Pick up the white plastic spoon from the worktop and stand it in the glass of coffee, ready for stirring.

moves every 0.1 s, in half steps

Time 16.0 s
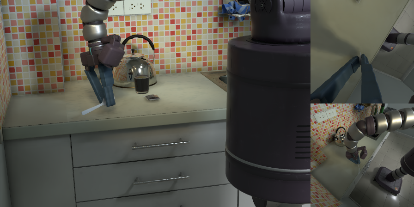C517 R459617635518597486579478442009e488513616

R511500485500464500500
R512506484498464499500
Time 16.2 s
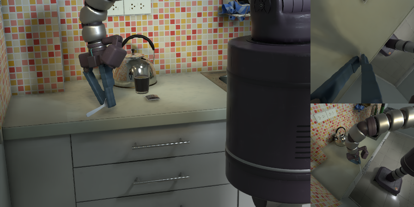C517 R460618633520597489586477454009e488512615

R512508484500466500500
R512516484500474500500
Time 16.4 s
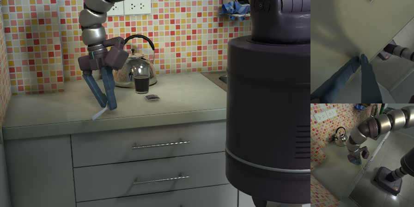C517 R461619631521597491591477465009e488512613

R513520482500482500500
R510514487500490500500
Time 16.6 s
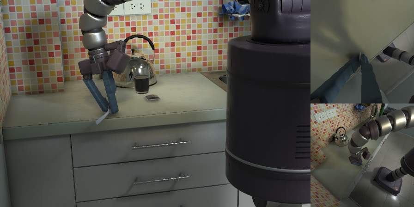C517 R462622630522597492592477470009e488512612

hold
hold
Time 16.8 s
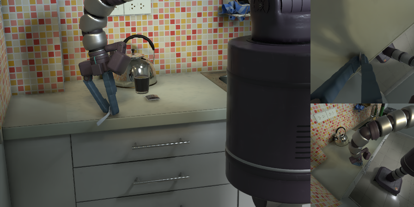C517 R463622630522597492593477471009e488512611

hold
R501496498
hold
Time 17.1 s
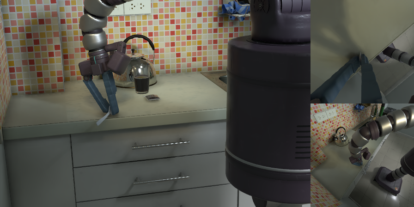C517 R463622630522597492593477471009e488512611

R502498501502500501500
R500500507
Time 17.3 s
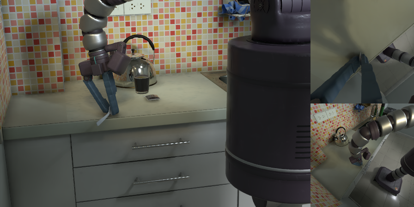C517 R463622630522597493593477471009e488512611

R500502507500500500510
R501500503500500500504
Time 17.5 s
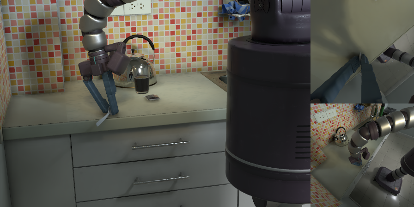C517 R462623631522597493593477471014e488514612

hold
R504498498
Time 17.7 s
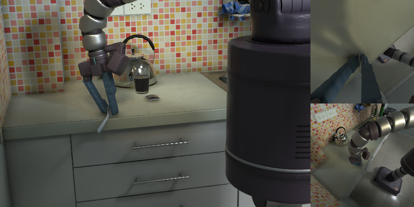C517 R462623631522597493593477471013e488514612

R504496498500500500507
R501494498
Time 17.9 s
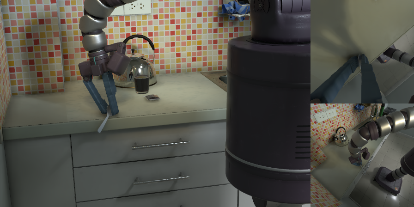C517 R462623631522597493593477471019e488514612

R501490498500500500514
R504488498
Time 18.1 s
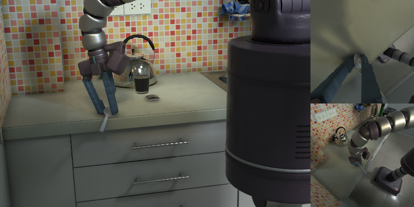C517 R462622631522597493593477471028e488514612

R504488498500500500510
R503486499
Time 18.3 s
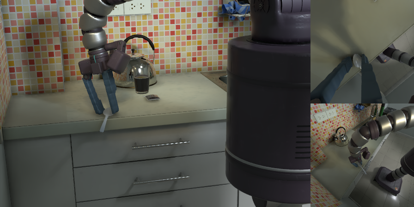C517 R463622631522597493593477471037e488512612

R497478494501498505504
R495466485506496510500
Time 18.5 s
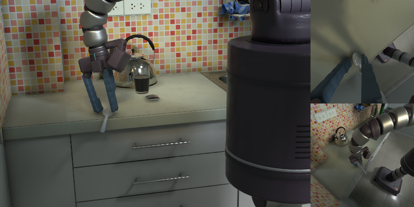C517 R462619630519598494594480472041e488509611

R493462473510494515500
R493476457509492519500
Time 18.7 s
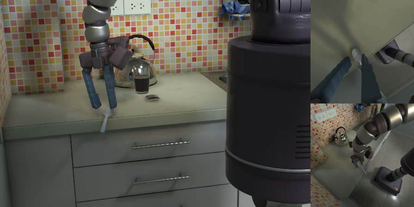C517 R461616626512599499596488474041e489501606

R497490450511490520504
R498498443513490521500
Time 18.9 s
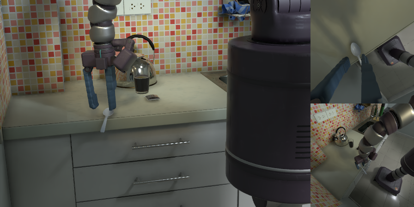C517 R461616622506600502597494476045e490494598

R499504442513492521500
R504506449512492519500e492492407
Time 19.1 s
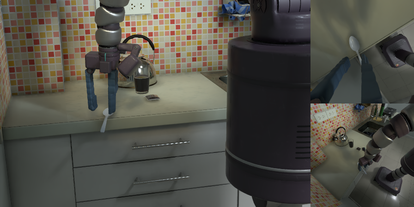C517 R461617616495600508598507479045e491491587

R501506454510492518500e480492419
R501506459511494513500e472492433
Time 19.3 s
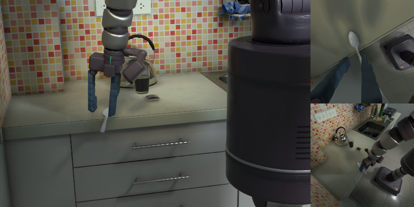C517 R461618612486598512597516483045e490490578

R505510456509496508500e479506437
R505512459508496507500e492520435
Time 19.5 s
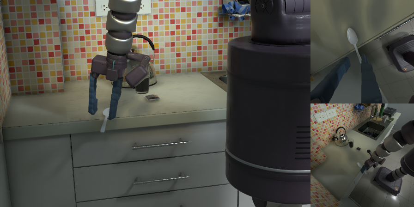C517 R461619610483598514597519484045e488490573

R505506473505496503500e496514456
Re495502485
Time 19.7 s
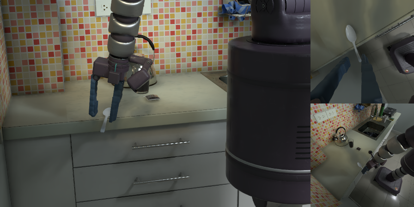C517 R461620607481597516597521486045e488492567

hold
R501498494
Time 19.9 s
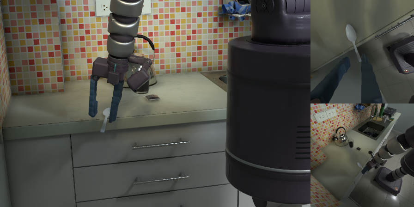C517 R461620607481597516597521486045e488492567

hold
hold
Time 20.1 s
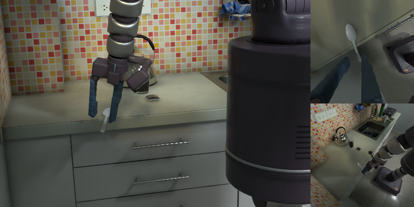C517 R461620607482597516597521486045e488492567

R495516493504496500486
R489536491507492500482
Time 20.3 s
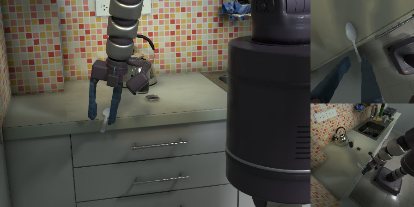C517 R461622606482597517597521487044e487494566

R489544496
R492542502502498501495
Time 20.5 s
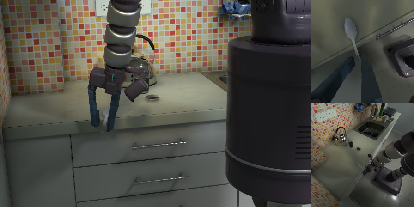C517 R459628606482597518597520490025e486498568

R492538502
R491532504
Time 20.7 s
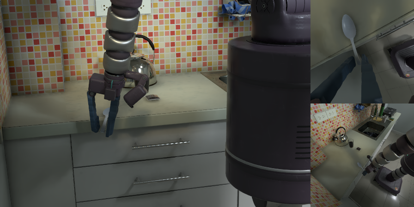C517 R458633606482597518598520491025e485501571

R494518503
hold
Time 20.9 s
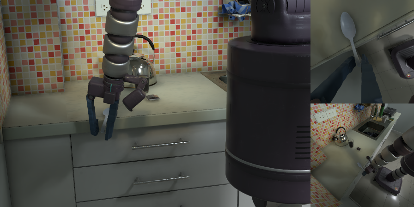C517 R457634606482597518598520491025e484503574

hold
R501496498502500501493
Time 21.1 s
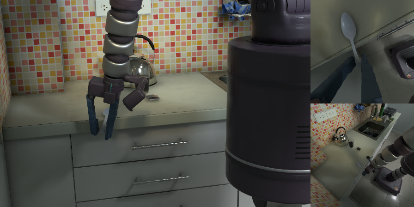C517 R457634607481597518597521491025e484503574

hold
hold
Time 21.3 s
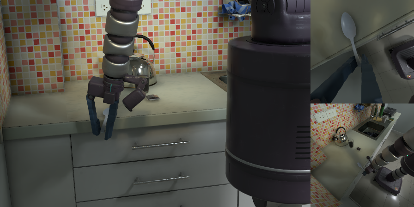C517 R457634607481596519597521491018e484503573

R503498499
R503498499499500502482
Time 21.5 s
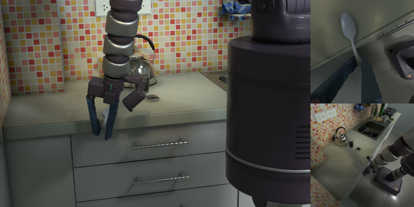C517 R457634607481596519597521491015e484503573

hold
R504496498500500500500
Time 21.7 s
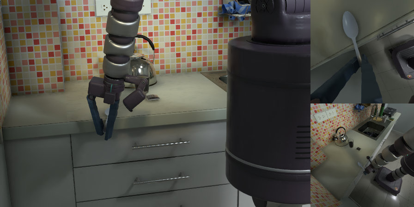C517 R457634607481596519597521491005e485504573

hold
R501496498
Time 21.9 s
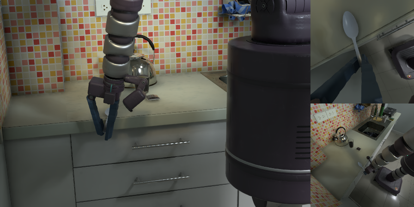C517 R457634606481596519597521491005e485504573

hold
hold
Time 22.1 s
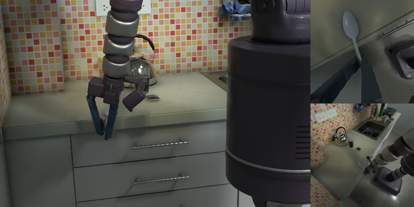C517 R457634607481596519597521491005e484503573

hold
R504468500
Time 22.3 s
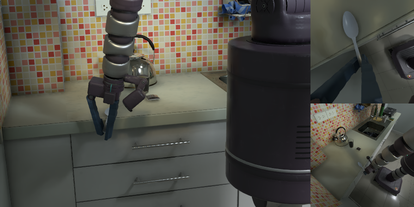C517 R457634607481596519597521491005e484503573

R504438505498502503500
R509424524490508508500e527446509
